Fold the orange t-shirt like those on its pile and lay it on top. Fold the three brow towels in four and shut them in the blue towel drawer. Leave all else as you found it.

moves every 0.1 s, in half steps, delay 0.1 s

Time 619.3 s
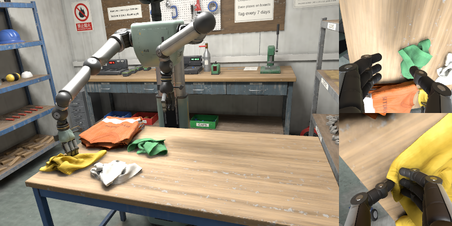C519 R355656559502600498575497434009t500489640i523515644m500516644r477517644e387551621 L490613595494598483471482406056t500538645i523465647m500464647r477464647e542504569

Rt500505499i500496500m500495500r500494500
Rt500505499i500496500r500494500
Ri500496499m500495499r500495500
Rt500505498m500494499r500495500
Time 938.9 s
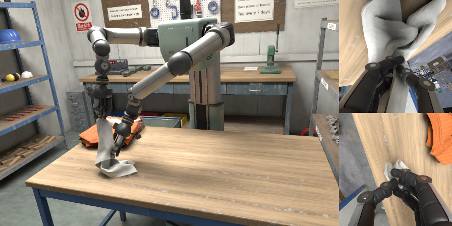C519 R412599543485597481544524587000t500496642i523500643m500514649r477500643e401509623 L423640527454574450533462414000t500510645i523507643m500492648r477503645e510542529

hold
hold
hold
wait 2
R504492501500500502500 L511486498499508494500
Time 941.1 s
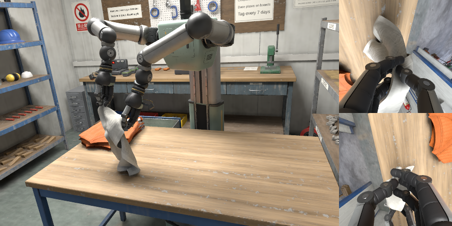C519 R415584543479594473538533586000t500496642i523500643m500514649r477500643e402498627 L445603520459585468472454415000t500508644i523507643m500491649r477504644e532504513

R510476510496500501500e502476511 L519440497497514491500e522458502
R512478510496500501500e500484510 L517440497499514492500e522462502
R514476511496500501500 L517440497499514492500e522464504
R514476511496500499500 L517442497497514491500e521464506
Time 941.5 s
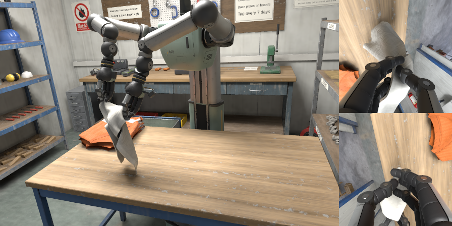C519 R416579545478593470538536585000t500496642i523500643m500514649r477500643e402493630 L449590520461587471461455420000t500508644i523507643m500491649r477505644e537494513

R514476513496500499500 L517442497497514491500
R512474512494500501500 L517444497497512491500
R514474513 L518446499497512491500
R516474513496500499500 L518448499497514491500
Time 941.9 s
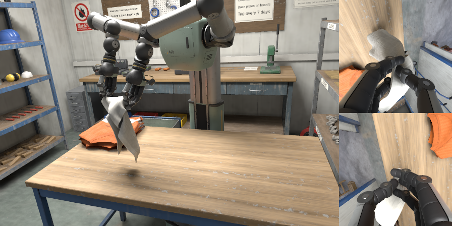C519 R419574547478592467538539584000t500496642i523500643m500514649r477500643e402490634 L452578519464589473450457425000t500508644i523507643m500490649r477505644e542486515

R516472513496500499500e506474513 L520450500499514492500
R516470515e512462512 L522454500
R520466516500498500500e512464510 L524454504500500498500
R523464518e514464511 L527454509
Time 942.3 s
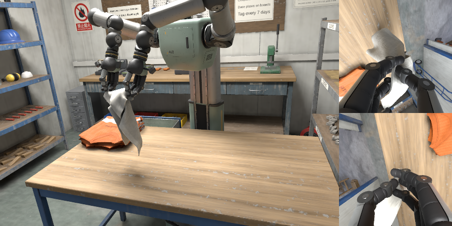C519 R422568549479591465538541583000t500497642i523500643m500514649r477499643e403485637 L456568518466591476441459430000t500508644i523507643m500490649r477505644e548480516

R523462520502498500500e518460513 L528454515
R525460521502498498500e516464513 L531456520500498498500
R529456521e514470515 L531456522
R528456523500498500500e517464517 L530456524
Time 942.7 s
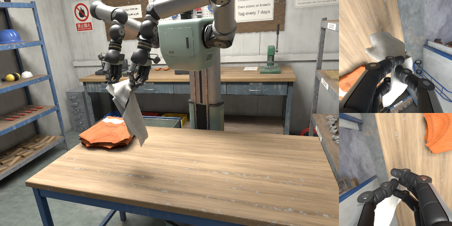C519 R427560553480591465537540584000t500497642i523500643m500514649r477499643e406476640 L462558521467591475442460429000t500508644i523507643m500490649r477504645e553475518

R528456525502498500500e523458520 L531456528502498500500
R528456523502498498500e521464518 L533458528
R528458523 L531462528502498498500
R527462521502498500500 L528464527e518468522
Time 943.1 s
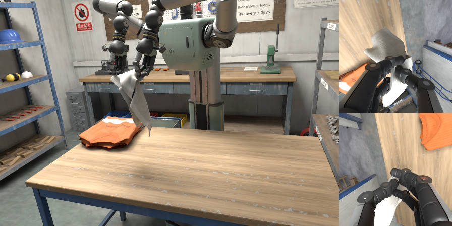C519 R433550558481592465536540584000t500497642i523500643m500514649r477499643e410468645 L468549527468591476443461428000t500508644i523507643m500490649r477504645e559470520

R523464520 L524468527500498498500e521460528
R521466518500498498500 L524470525e518470524
R519472518500498498500e513480517 L520474524e516484513
R516476513e520476516 L517478519502498500500
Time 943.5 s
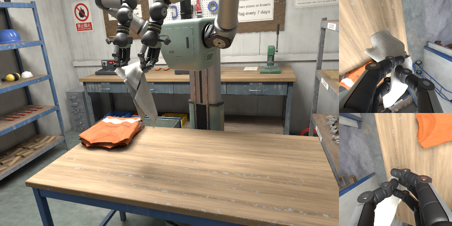C519 R438543562481592466536539585000t500497642i523500643m500514649r477499643e413464648 L474542532469592476443462427000t500508644i523507643m500490649r477504645e564463525

R514482511502498500500e516480511 L514484513
R509490506e507490505
L502496502500500498500
hold
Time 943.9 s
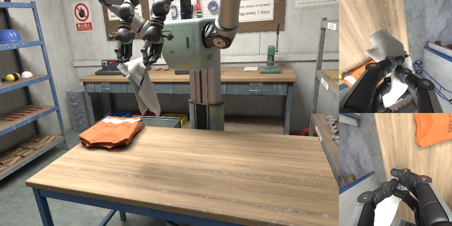C519 R441539564482592466535538586000t500497642i523500643m500514649r477499643e416460651 L476539535469592476444462426000t500508644i523507643m500490649r477504645e566462526

L500500502500500500500
hold
L504498503
hold
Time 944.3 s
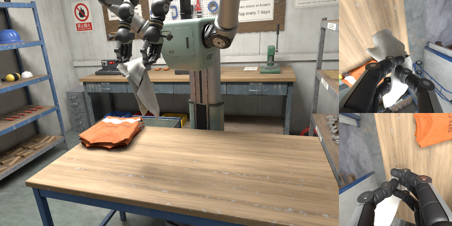C519 R440539564482592466535538586000t500497642i523500643m500514649r477499643e416460651 L476539535470592476444463426000t500508644i523507643m500490649r477504645e566462526

hold
hold
hold
hold
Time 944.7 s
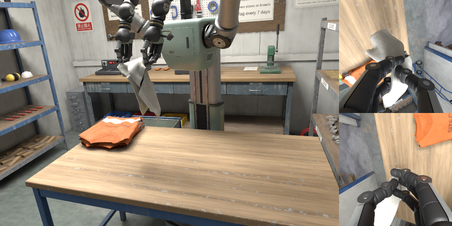C519 R440539564482592466535538586000t500497642i523500643m500514649r477499643e416460651 L476539535470592476444463426000t500508644i523507643m500490649r477504645e566462526

hold
hold
hold
hold
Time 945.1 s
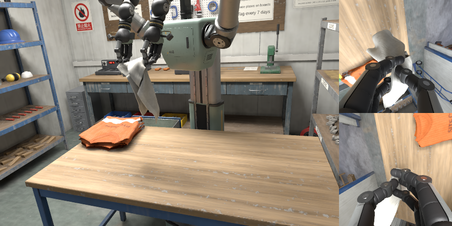C519 R440539564482592466535538586000t500497642i523500643m500514649r477499643e416460651 L476539535470592476444463426000t500508644i523507643m500490649r477504645e566462526

hold
hold
hold
hold
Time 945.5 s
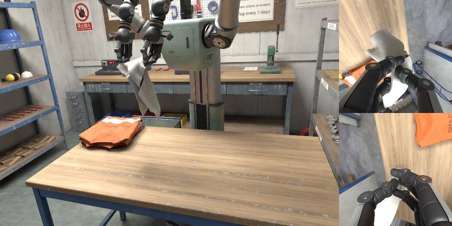C519 R440539564482592466535538586000t500497642i523500643m500514649r477499643e416460651 L476539535470592476444463426000t500508644i523507643m500490649r477504645e566462526

hold
hold
hold
hold
